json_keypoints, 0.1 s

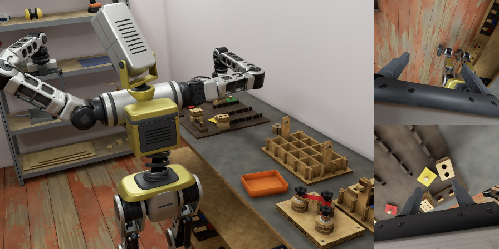R 370 -507 1034, 0 0 -100, -93 36 0, 63. L 318 315 1221, 0 0 -100, 0 -100 0, 110. Base. Camera -1306 362 1713, 85 -34 -41, -39 -92 -6
{"right": {"points": [369.8, -507.4, 1153.9, 408.3, -521.8, 1033.8, 331.0, -492.3, 1034.0]}, "left": {"points": [318.1, 315.2, 1340.5, 318.3, 250.3, 1220.5, 318.1, 380.3, 1220.5]}, "base": [0.0, 0.0, 0.000]}

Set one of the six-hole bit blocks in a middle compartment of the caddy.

{"right": {"points": [415.4, -471.5, 1150.7, 455.4, -481.1, 1030.6, 375.0, -461.3, 1030.8]}, "left": {"points": [318.2, 315.2, 1340.4, 318.4, 250.2, 1220.4, 318.2, 380.2, 1220.4]}, "base": [0.1, 0.0, 0.000]}
